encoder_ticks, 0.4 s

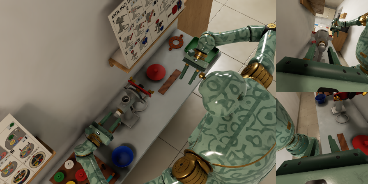R joints 39 76 -41 128 -82 64 -75, 369 -185 934, 0 79 -61, 100 0 0, 41. L joints 58 53 -62 80 -40 80 -126, 518 181 952, 0 -100 1, -100 0 -2, 41. Torso joints 270. Base. Camera -9 536 2315, 33 -34 -88, -79 -61 -7
2497,2909,1581,3507,1113,2772,1196,41,2710,2647,1343,2954,1589,2957,609,41,270,0,0,2048

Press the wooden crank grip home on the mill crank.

2496,2908,1579,3505,1112,2773,1194,41,2766,2702,1294,2931,1524,3004,618,41,271,0,0,2048
